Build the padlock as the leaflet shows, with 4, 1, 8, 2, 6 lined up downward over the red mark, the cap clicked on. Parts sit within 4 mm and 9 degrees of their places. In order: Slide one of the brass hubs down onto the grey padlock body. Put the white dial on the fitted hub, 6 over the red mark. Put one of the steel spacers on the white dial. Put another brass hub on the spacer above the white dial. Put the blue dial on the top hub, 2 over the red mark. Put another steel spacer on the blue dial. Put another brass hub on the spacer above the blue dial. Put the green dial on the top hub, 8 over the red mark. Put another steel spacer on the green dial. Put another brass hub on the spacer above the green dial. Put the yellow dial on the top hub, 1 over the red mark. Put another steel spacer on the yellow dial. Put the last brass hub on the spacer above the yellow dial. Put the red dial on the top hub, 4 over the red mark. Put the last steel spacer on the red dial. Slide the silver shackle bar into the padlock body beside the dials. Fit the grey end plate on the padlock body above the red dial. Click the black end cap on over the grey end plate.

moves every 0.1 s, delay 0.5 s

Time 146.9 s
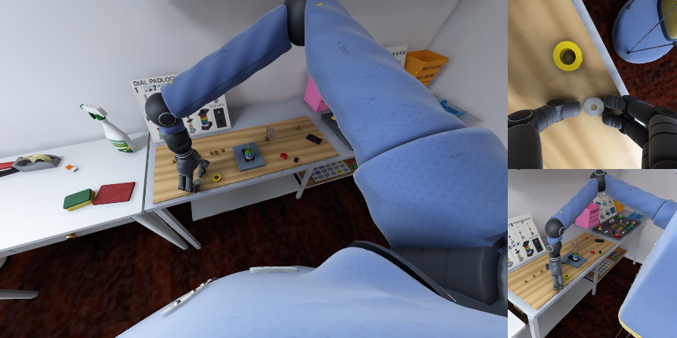C553 R441661349500600500473500404028t500474659i515525660m485525660e534527379

Rt500501498i500498498m500498498
R499497499t500502498
R499490499t500504499i500497499m500497499
R506482503
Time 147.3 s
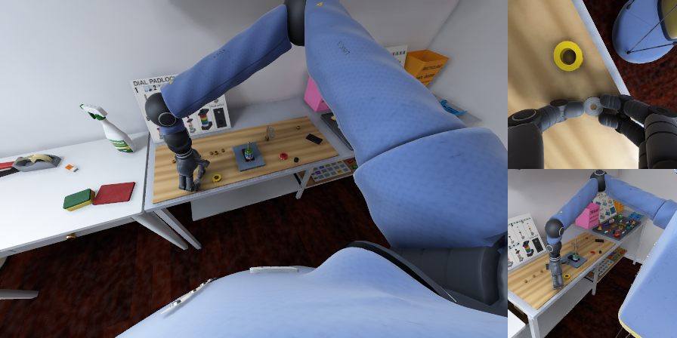C553 R441660349500600500473500404021t500476659i515520661m485520661e534527379

R517474510e525481500
R529472518e537478500
R537473524e547480500
R541476527e551484499
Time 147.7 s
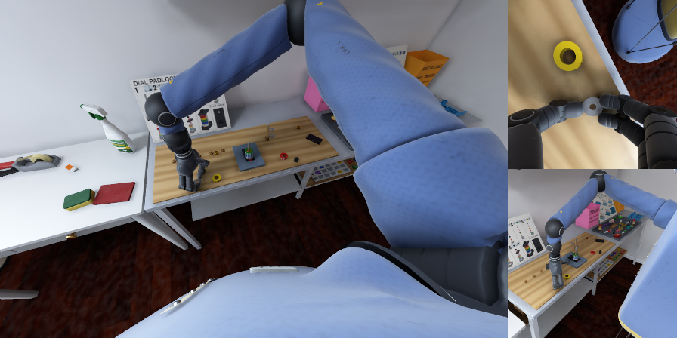C553 R441659349500600500473500404021t500476658i515519660m485520660e534526379

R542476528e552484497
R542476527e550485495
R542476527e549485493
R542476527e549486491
